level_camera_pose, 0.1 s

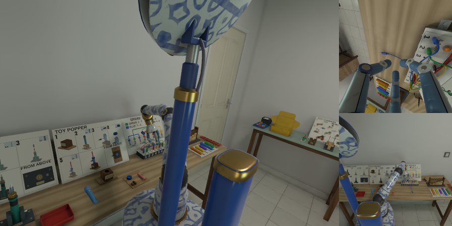R -24 578 1147, 40 91 -10, -35 25 90, 23, tips 0 -19 147, 17 10 147, -17 10 147. Base. Camera 711, 4 29 96, 99 -13 0
R494644537540591490465525590023t500500500i500500500m500500500 B500500500

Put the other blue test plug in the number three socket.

R500647536549586484450542576023t500499499
